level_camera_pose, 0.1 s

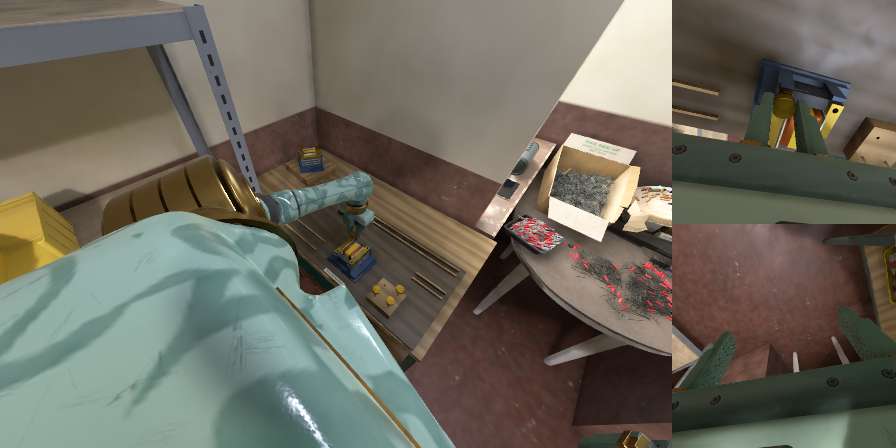R 395 461 -64, 1 100 0, -51 1 86, 110. L 62 622 520, 0 100 0, 74 0 -67, 23. Base. Head 60 48. Camera 1547, 0 74 67, 100 0 0
R599615234501600500449501586110 L516655380500600500574500433023 B500500500 E500500

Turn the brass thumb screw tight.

L516655380500600499581500442000 E499500
